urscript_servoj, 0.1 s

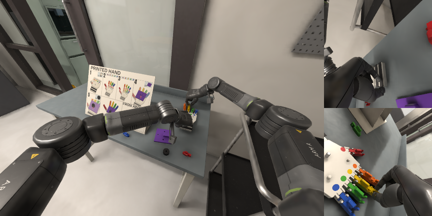R joints 91 47 -84 54 113 -55 -66, 678 -364 30, 26 -11 -96, 52 85 4, 0, tips 14 40 124, 16 56 125, 7 45 63, -10 43 57, -22 42 52. L joints 92 -4 -91 76 69 -44 -19, 508 -233 27, 48 -7 -87, 12 99 -1, 5, tips 15 -32 125, 15 -61 125, 6 -44 74, -10 -40 66, -21 -40 60. Torso joints 213. Base. Head -14 32. Camera 142 -24 470, 76 -20 -62, -24 -97 3
servoj([1.5957, 0.8254, -1.4734, 0.9358, 1.9678, -0.9568, -1.1604]) # right
rq_move(255) # right
set_thumb([0.014, 0.040, 0.124]) # right
set_index([0.016, 0.056, 0.125]) # right
set_middle([0.007, 0.045, 0.063]) # right
set_ring([-0.010, 0.043, 0.057]) # right
set_little([-0.022, 0.042, 0.052]) # right
servoj([1.6057, -0.0746, -1.5961, 1.3273, 1.2020, -0.7666, -0.3344]) # left
rq_move(241) # left
set_thumb([0.015, -0.032, 0.125]) # left
set_index([0.015, -0.061, 0.125]) # left
set_middle([0.006, -0.044, 0.074]) # left
set_ring([-0.010, -0.040, 0.066]) # left
set_little([-0.021, -0.040, 0.060]) # left
set_torso([0.213])
set_base([0.000, 0.000, 0.0000])
set_head([-0.2402, 0.5513])

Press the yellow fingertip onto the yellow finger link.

servoj([1.5950, 0.8228, -1.4728, 0.9316, 1.9685, -0.9587, -1.1625]) # right
set_thumb([0.015, 0.048, 0.122]) # right
set_index([0.017, 0.049, 0.123]) # right
set_little([-0.021, 0.042, 0.052]) # right
servoj([1.6094, -0.0688, -1.5932, 1.3320, 1.2145, -0.7765, -0.3398]) # left
rq_move(240) # left
set_thumb([0.016, -0.032, 0.125]) # left
set_index([0.015, -0.063, 0.125]) # left
set_middle([0.006, -0.043, 0.074]) # left
set_base([0.000, 0.000, -0.0001])
